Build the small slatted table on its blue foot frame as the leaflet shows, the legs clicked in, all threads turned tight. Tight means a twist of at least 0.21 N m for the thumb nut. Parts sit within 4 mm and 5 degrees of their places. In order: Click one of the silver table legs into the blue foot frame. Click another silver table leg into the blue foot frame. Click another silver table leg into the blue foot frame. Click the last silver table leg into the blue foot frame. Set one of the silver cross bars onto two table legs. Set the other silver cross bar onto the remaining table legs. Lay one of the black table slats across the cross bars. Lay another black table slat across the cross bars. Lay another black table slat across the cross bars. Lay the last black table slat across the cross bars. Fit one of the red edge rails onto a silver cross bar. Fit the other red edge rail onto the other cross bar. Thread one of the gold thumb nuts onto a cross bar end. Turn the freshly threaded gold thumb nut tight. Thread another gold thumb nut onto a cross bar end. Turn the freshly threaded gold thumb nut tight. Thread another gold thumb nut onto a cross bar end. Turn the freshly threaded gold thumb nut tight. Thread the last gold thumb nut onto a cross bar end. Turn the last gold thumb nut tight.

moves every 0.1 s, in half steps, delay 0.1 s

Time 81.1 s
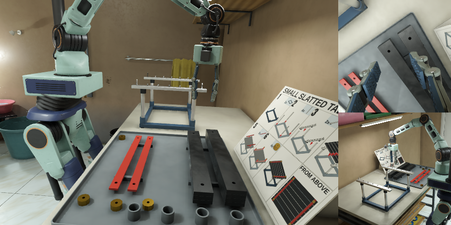C517 R534543445500600500594500465058e452440439

R528538380498464499500
R526538382500466498500
R525536393500476498500e515570461
R523530408498488499500e516564473
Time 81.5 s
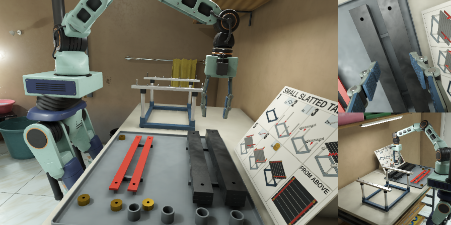C517 R540552417500600501600500492058e456458427

R518522430
R511516454
R508508475
R505502488
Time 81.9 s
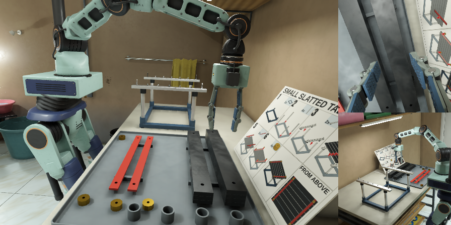C517 R542556405500600500600500493058e459467425

hold
R500500500
hold
hold
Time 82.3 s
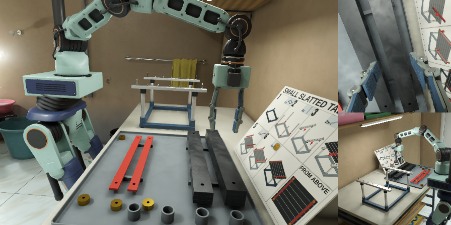C517 R543556405500600499600500493058e459467425

R500518500
R500538500
R500558502
R500564500500498500500
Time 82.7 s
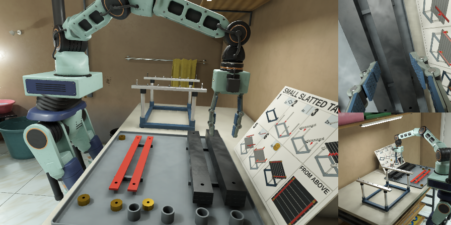C517 R543563405500600499600500493058e460470424

R500558500
R500544500
R500530502
R500520502
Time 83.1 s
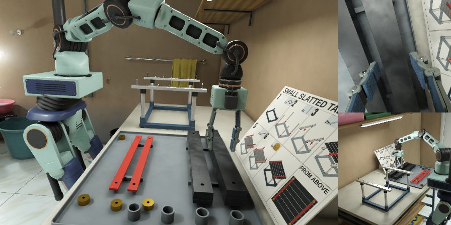C517 R543574405500600499600500494058e462475424

R500510500
hold
hold
R500500500500500500477
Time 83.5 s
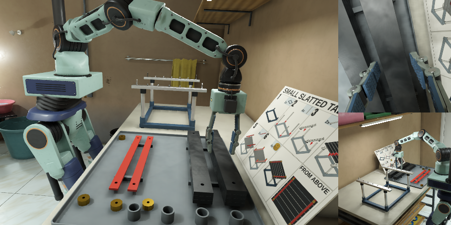C517 R543575405500600499600500494058e462476424

hold
hold
hold
hold
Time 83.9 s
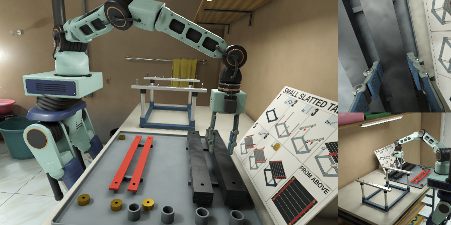C517 R543575405500600499600500494046e462476424

hold
R500480500
R501456504
R500430516
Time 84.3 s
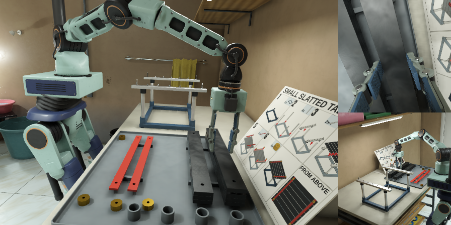C517 R543571405500600499600500494046e461473424

R499414531
R498398544e483438515
R498388552e484438518
R498384552
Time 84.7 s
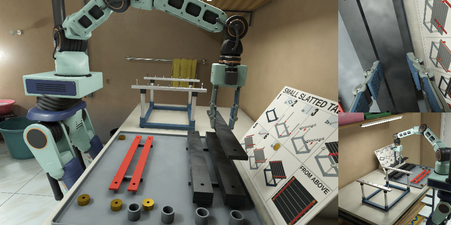C517 R543550414501600499600499494046e458460427

R499386556
R499404572
R498424591
R498456610
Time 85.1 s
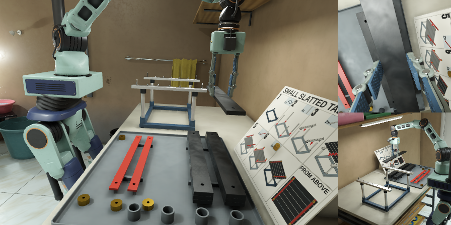C517 R542529429501600499600499494046e455447435

R497480622
R497494629e505478538
R498496626
R496496625
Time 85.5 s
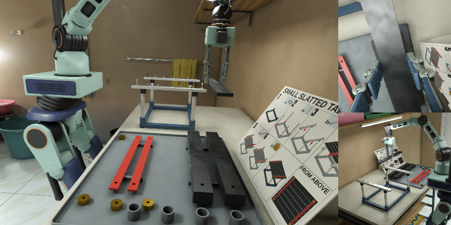C517 R542526457501600499600499494046e456442444

R496496627
R497498629
R498498626
R498496624e521502550
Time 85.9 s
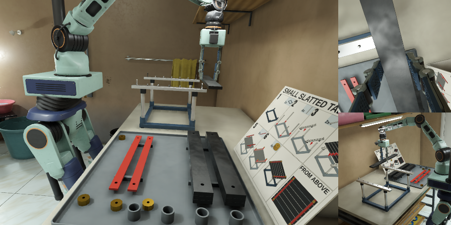C517 R541526481500600499600499494046e459439453

R496496627e523506552
R496498627e525510558
R496498625
R497498614
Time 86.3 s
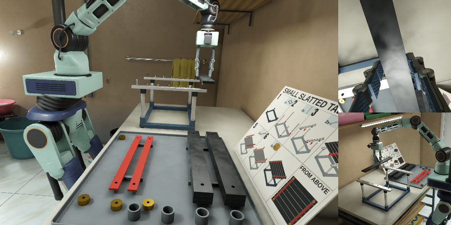C517 R541525512500600499600500494046e466441469

R498500601
R498504577
R498506552
R500506525
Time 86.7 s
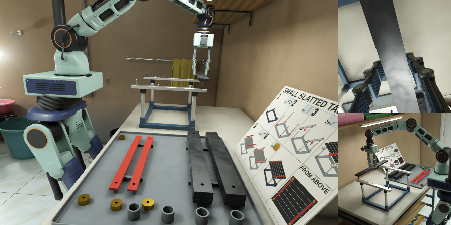C517 R541526529500600499600500494046e469445480

R499506506
R500504500
hold
hold
R498506500
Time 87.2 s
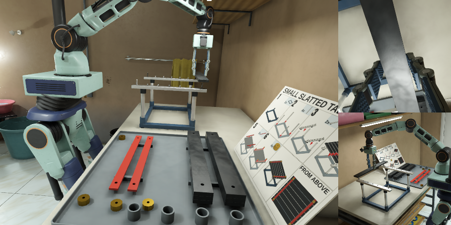C517 R541527530501600500600499494046e469445480

R498512500
R498518500
R498520500
R500522500
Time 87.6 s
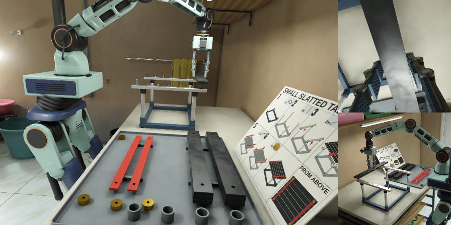C517 R540530531501600500600499494046e470446480

R500522500
R500522500
R500518500
R500510498
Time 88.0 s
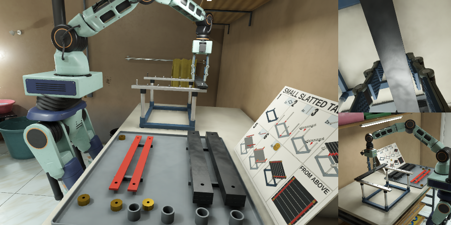C517 R540534531501600500600499494046e471447480

hold
R500502500
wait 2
R500502500500500498512
hold
